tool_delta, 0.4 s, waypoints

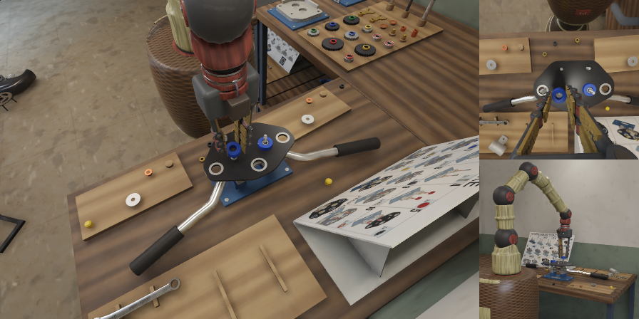R -43 405 323, -3 100 6, 88 0 48, 31. Camera 1422, -6 82 57, 100 7 0

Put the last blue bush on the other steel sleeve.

R498500509500508500469
